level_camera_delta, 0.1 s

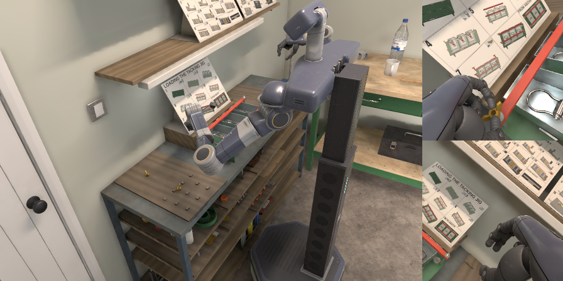R 346 640 1687, -46 88 16, -82 -48 29, 30, tips 15 24 125, 24 69 125, 6 69 125, -10 40 66, -21 40 59. L -120 890 1362, 22 97 11, 43 0 -90, 4, tips 20 -33 107, 22 -58 109, 7 -45 63, -10 -43 56, -22 -42 51. Base. Camera 1038, -4 57 82, 100 7 0

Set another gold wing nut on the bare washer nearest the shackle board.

R500500500500500500501t500499500i500500500m500500500r500500500l500500500 L499501500500500500496t501489494i498512493m500500500r500500500l500500500 B500500500
